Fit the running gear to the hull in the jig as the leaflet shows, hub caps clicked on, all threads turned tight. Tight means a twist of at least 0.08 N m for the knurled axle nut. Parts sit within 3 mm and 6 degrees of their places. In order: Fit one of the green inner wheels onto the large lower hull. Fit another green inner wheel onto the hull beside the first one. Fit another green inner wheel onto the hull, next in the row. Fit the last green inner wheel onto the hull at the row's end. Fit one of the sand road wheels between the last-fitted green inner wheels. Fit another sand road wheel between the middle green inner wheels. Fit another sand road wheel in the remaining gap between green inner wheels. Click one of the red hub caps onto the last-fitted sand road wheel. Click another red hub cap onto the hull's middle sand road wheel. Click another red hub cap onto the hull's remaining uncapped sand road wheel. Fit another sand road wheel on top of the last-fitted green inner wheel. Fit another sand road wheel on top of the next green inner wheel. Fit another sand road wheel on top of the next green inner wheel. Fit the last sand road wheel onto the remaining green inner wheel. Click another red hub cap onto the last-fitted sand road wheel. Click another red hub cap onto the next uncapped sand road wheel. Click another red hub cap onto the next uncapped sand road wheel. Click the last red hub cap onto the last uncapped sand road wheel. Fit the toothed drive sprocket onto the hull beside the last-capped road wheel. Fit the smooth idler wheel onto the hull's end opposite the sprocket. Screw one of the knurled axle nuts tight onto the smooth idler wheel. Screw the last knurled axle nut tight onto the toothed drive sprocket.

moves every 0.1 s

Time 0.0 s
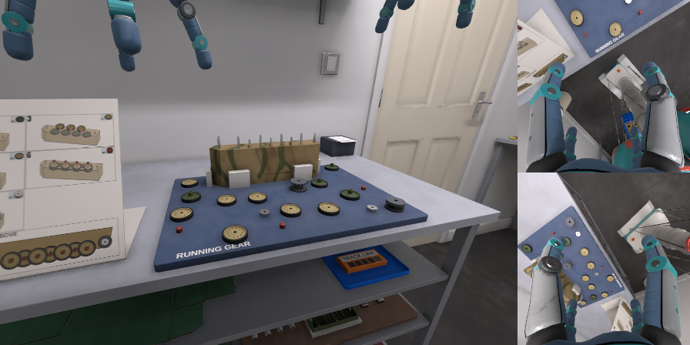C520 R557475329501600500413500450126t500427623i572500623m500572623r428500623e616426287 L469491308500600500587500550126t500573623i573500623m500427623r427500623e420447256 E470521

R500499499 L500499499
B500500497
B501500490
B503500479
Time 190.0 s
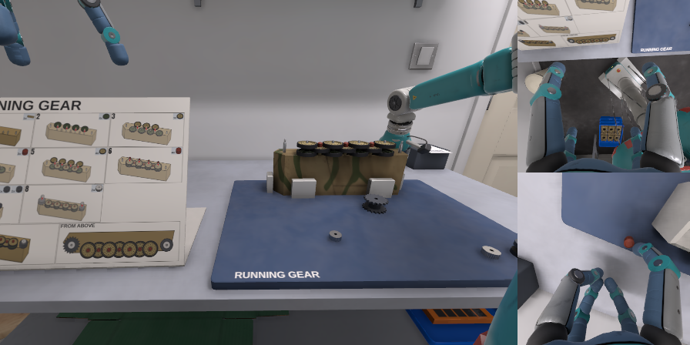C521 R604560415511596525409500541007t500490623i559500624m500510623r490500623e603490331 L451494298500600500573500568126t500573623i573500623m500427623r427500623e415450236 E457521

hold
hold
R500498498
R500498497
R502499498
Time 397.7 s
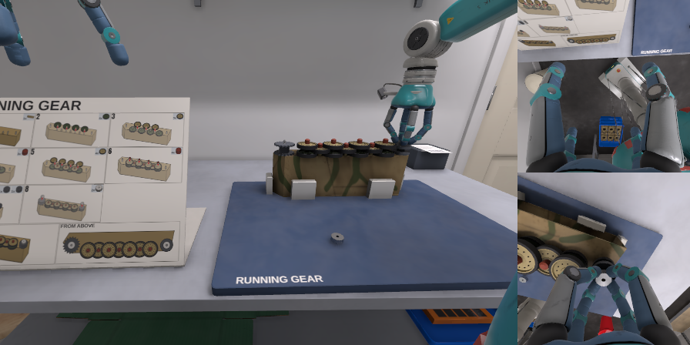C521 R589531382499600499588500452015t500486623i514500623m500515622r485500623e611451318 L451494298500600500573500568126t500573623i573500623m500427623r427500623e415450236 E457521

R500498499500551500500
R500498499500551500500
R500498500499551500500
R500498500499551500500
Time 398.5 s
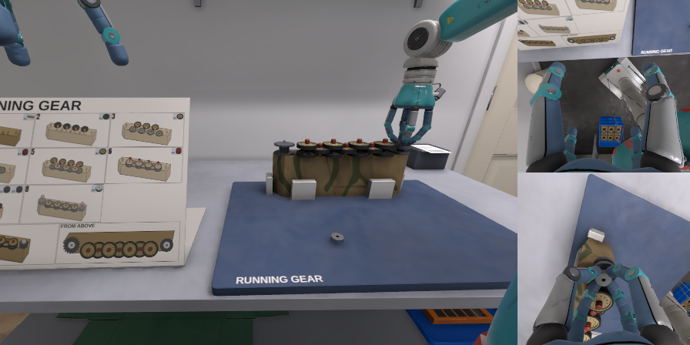C521 R589531382499600499453499412015t500486623i514500623m500515622r485500623e611451318 L451494298500600500573500568126t500573623i573500623m500427623r427500623e415450236 E457521

R500498500499551500500
R500498500499552500500
R500498499500552500500
R500498499500551500500
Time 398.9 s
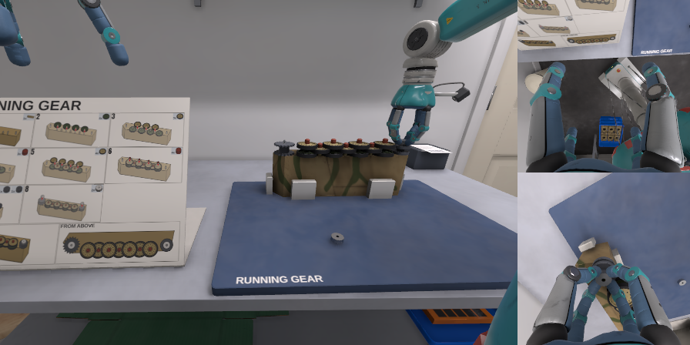C521 R589531382499600499405499470015t500486623i514500623m500515622r485500623e611451318 L451494298500600500573500568126t500573623i573500623m500427623r427500623e415450236 E457521

R500498499500551500500
R500498499500551500500
R500498499499552500500
R500498499499552500500
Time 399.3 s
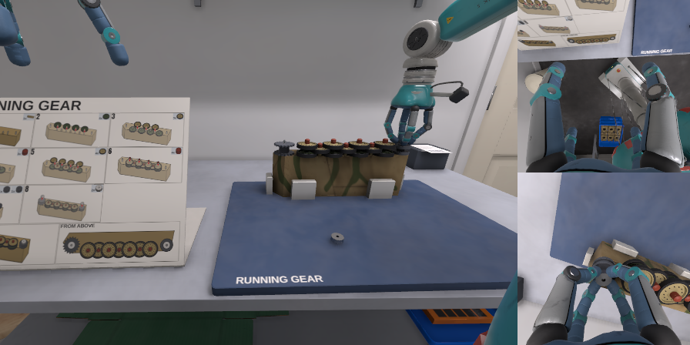C521 R589531382499600499411500545015t500486623i514500623m500515622r485500623e610450318 L451494297500600500573500568126t500573623i573500623m500427623r427500623e415450236 E457521

R501498500500548500500
R501498500500530500500
hold
hold
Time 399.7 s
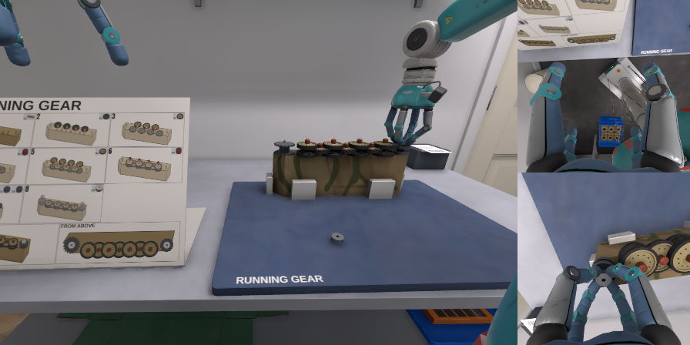C521 R589531382500600499440501580015t500486623i514500623m500515622r485500623e610450318 L451494298500600500573500568126t500573623i573500623m500427623r427500623e415450236 E457521

hold
hold
hold
R501497499
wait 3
R500497499t500505498i492500497m500493497r508500497
R500496499t500499500i499500500m500499500r501500500
Rt500499500i501500500m500501500r499500500
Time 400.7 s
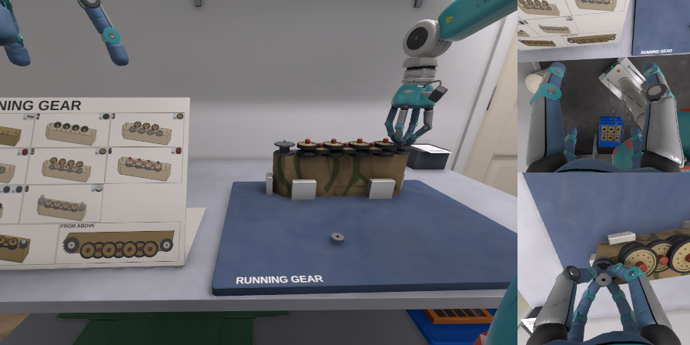C520 R591529382500600499441501581017t500485623i515500624m500515623r484500623e611448318 L451492300500600500574500567126t500573623i573500623m500427623r427500623e414448239 E457521

R500498499500497500500t500498499i502500499m500502499r497500499
R500499499501479500500t500497499i503500499m500503499r497500499
R500499500501460501500
R501499500500451500500t500498500i503500500
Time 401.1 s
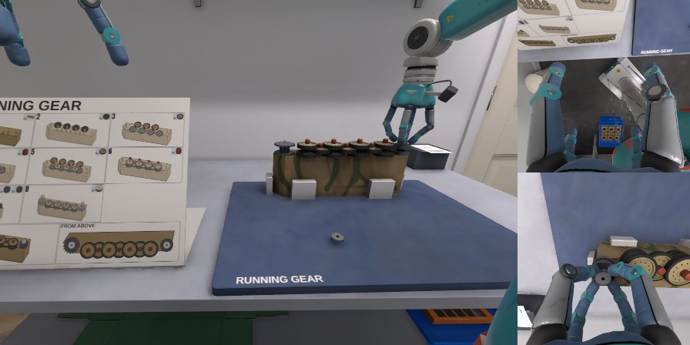C521 R589530382499600500418499558023t500482622i517500623m500518622r481500623e610450318 L451494297500600500573500568126t500573623i573500623m500427623r427500623e415450236 E457521

R501499499500449500500
R500499499500449500500t500499501m500501501
R500499499500449500500
R500499499501448500500
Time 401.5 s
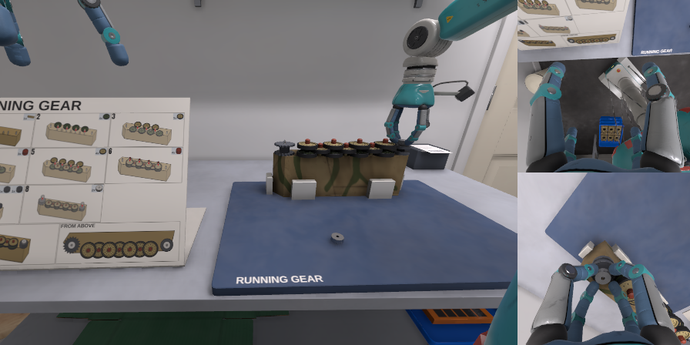C521 R589530382499600499400499494025t500480623i519500623m500519623r481500623e610450318 L451494298500600500573500568126t500573623i573500623m500427623r427500623e415450236 E457521

R501499499501449500500
R501499499500449500500
R500499500500449500500
R500499500501449500500
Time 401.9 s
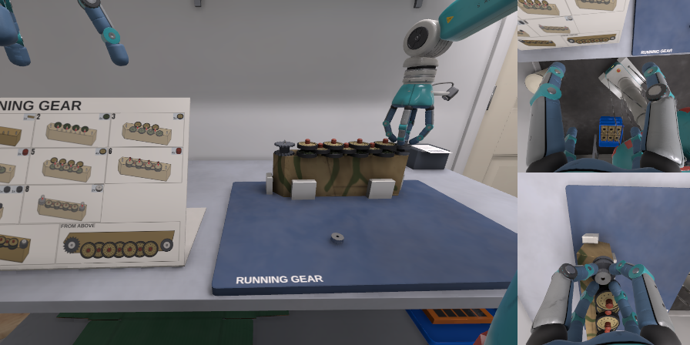C521 R589530382499600499440499420026t500480623i519500623m500520623r481500623e611450318 L451494298500600500573500568126t500573623i573500623m500427623r427500623e415450236 E457521

R500498499501449500500
R501498499500449500500
R501499500500449500500
R501499500501449500500
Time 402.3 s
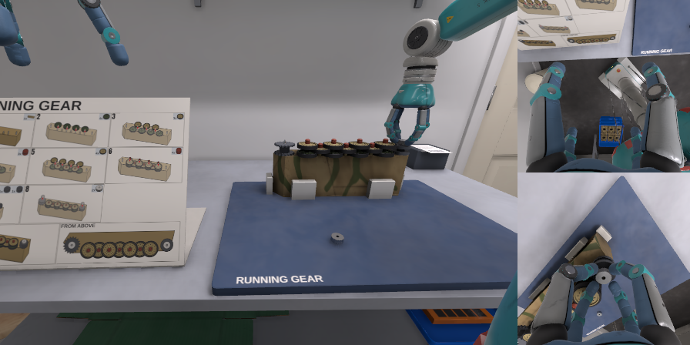C521 R589530382499600499504499400026t500480623i519500623m500520623r481500623e611450318 L451494298500600500573500568126t500573623i573500623m500427623r427500623e415450236 E457521

R500499499501449500500
R500499499500449500500
R500499500500448500500
R501499500501448500500
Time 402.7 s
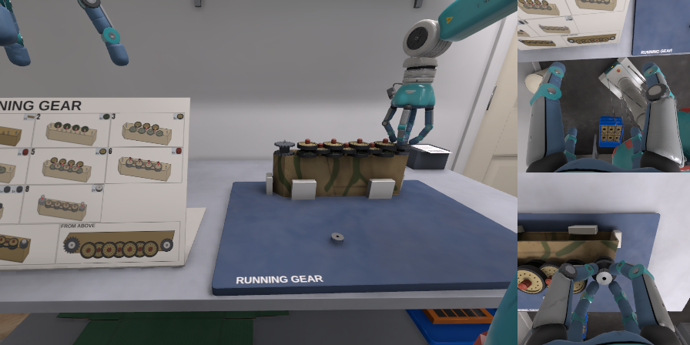C521 R589531382499600499579500439026t500480623i519500623m500520623r481500623e611451318 L451494298500600500573500568126t500573623i573500623m500427623r427500623e415450236 E457521

R501498499501449500500
R500498499500449500500
R500499499500449500500
R501499500500450500500
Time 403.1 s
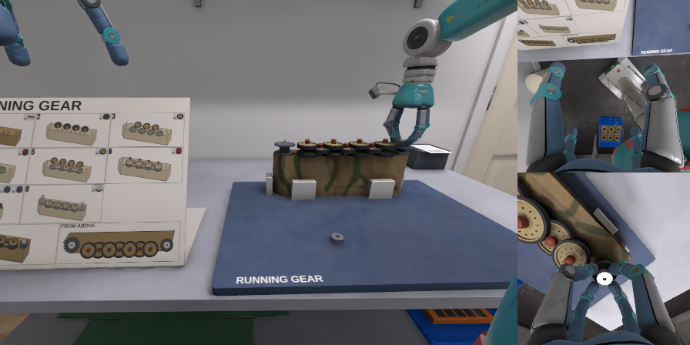C521 R589530382499600499600501502026t500480623i519500623m500520623r481500623e611450318 L451494298500600500573500568126t500573623i573500623m500427623r427500623e415450236 E457521

R501499500500449500500
R500499499500449500500
R500499499500449500500
R501498499501449500500
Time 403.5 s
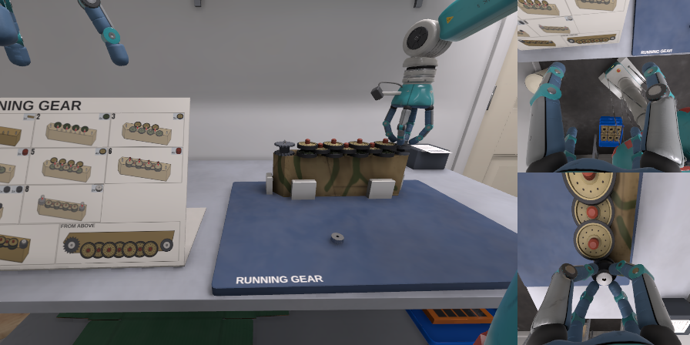C521 R589530382500600499563501578026t500480623i519500623m500520623r481500623e611451318 L451494298500600500573500568126t500573623i573500623m500427623r427500623e415450236 E457521

R501498500501449501500
R500498500500449500500
R500499500500452500500
R500499499500470500500
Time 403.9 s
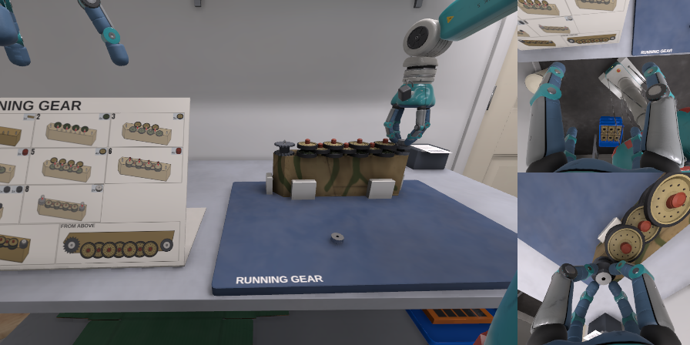C521 R589530382499600499492501600026t500480623i519500623m500520623r481500623e611451318 L451494298500600500573500568126t500573623i573500623m500427623r427500623e415450236 E457521

hold
hold
hold
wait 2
R500500500
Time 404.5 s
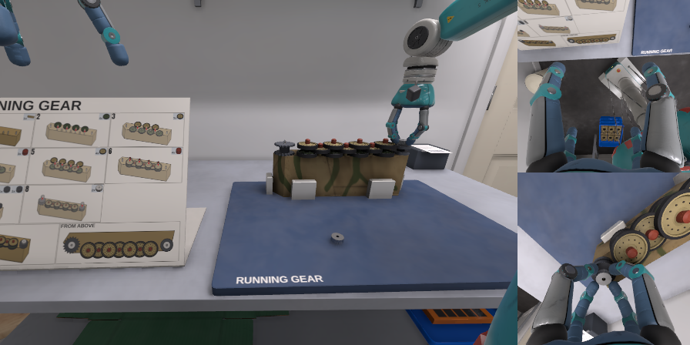C521 R589530382499600499484501599026t500480623i519500623m500520623r481500623e611451318 L451494297500600500573500568126t500573623i573500623m500427623r427500623e415450236 E457521

hold
hold
hold
Rt500505500i496500500m500496500r503500500
R501498499m500495500r504500500
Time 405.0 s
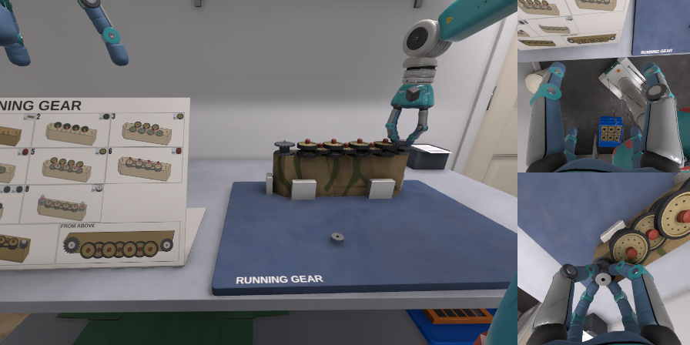C521 R589531382499600499484501599022t500483623i518500623m500518623r482500623e611451318 L451494298500600500573500568126t500573623i573500623m500427623r427500623e415450236 E457521

Rt500506500i495500500m500495500
R500499499t500506500i495500500m500494500r504500500
Rt500500499i495500500m500499499r499500500
R500500499500503500500t500503498i497500498m500495497r504500498
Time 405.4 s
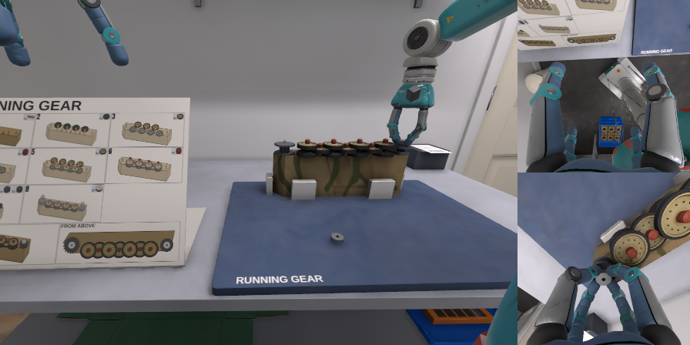C521 R589530382499600499484501599017t500485624i515500624m500516624r483500624e611451318 L451494298500600500573500568126t500573623i573500623m500427623r427500623e415450236 E457521

R501500500500523500500t500508496i492500495m500489494r510500495
R501499500500544500500t500509496i491500495m500487494r512500495
R500499499500553500500
R500499499500554500500i490500495m500488495r510500496
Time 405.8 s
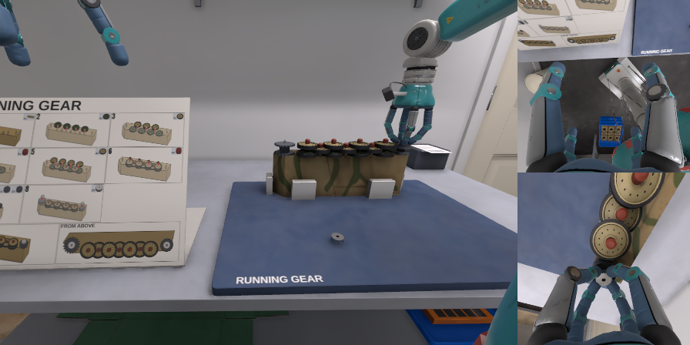C521 R589531382500600499547501588016t500486623i514500623m500515623r485500623e611451318 L451494298500600500573500568126t500573623i573500623m500427623r427500623e415450236 E457521

R501499499500554500500m500488494r510500495
R501499500500555500500t500509496i489500495m500487494r511500495
R500499500500555501500t500510495i488500494m500486493r512500494
R500499499500555501500i487500493m500485492r513500493
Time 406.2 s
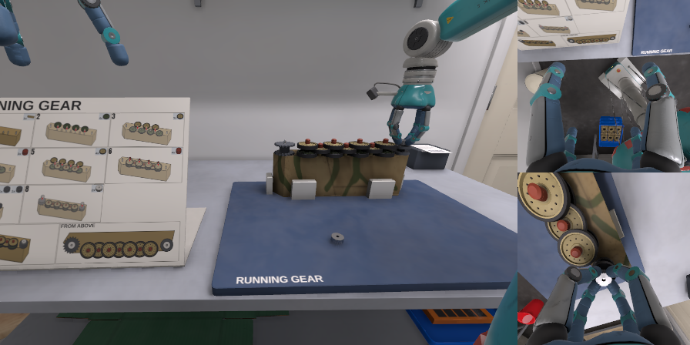C521 R589531382499600499597501526015t500486623i514500623m500515623r485500623e611450318 L451494298500600500573500568126t500573623i573500623m500427623r427500623e415450236 E457521

R501499499499555500500t500511495i486500493m500484492r514500493
R500499499499555500500
R500499499500554500500e502502500
R500499499500554500500
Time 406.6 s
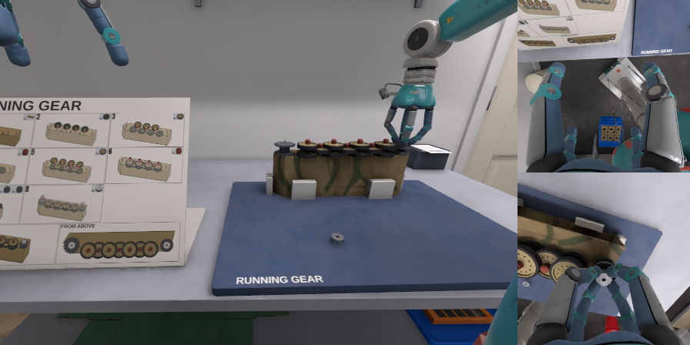C521 R589531382499600499584500446015t500487623i514500623m500515623r485500622e611451318 L451494297500600500573500568126t500573623i573500623m500427623r427500623e415450236 E457521

R500499499500555500500
R500499499499555500500
R500499499499555500500
R500499499500555500500
